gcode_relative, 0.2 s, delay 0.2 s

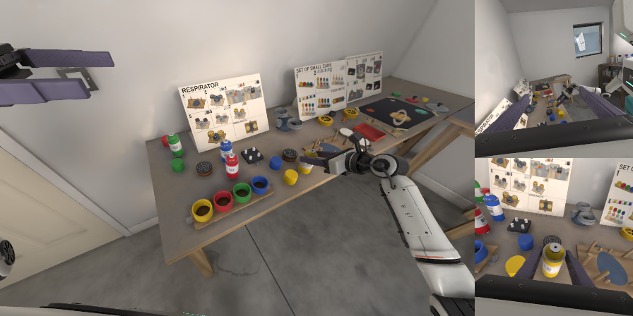R 641 -236 82, 69 44 -57, 54 -84 0, 59. L 405 269 451, 37 -93 -7, -93 -37 -2, 128. Base. Head 6 45. Camera 151 8 532, 71 7 -71, 10 -99 0

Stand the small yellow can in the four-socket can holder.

T1 G91 G1 X-0.4 Y-0.1 Z9.0 A0.0 B0.0 C0.6 S40.6
